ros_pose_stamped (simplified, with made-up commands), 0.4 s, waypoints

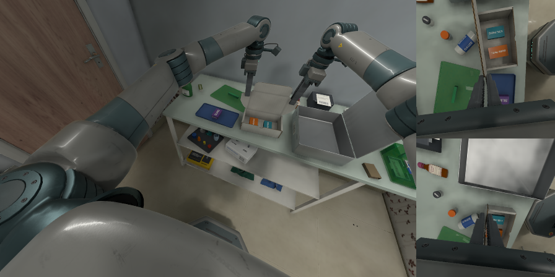R 791 -113 860, -2 9 -100, -100 -10 1, 8. L 771 98 862, 1 -9 -100, -100 -10 0, 8. Base. Camera 128 31 1267, 57 25 -78, 41 -91 0
right_pose: {position: {x: 0.7913, y: -0.1129, z: 0.8600}, orientation: {x: -0.739, y: 0.672, z: 0.037, w: 0.029}}
right_gripper: {position: 0.0078}
left_pose: {position: {x: 0.7706, y: 0.0979, z: 0.8619}, orientation: {x: 0.740, y: -0.671, z: 0.033, w: 0.029}}
left_gripper: {position: 0.0078}
base: {forward: 0.0000, left: 0.0000, turn_left: 0.000}

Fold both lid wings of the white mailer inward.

right_pose: {position: {x: 0.7901, y: -0.1131, z: 0.8630}, orientation: {x: -0.739, y: 0.672, z: 0.036, w: 0.031}}
right_gripper: {position: 0.0089}
left_pose: {position: {x: 0.7685, y: 0.0987, z: 0.8651}, orientation: {x: 0.742, y: -0.669, z: 0.033, w: 0.029}}
left_gripper: {position: 0.0089}
base: {forward: 0.0000, left: -0.0001, turn_left: 0.000}
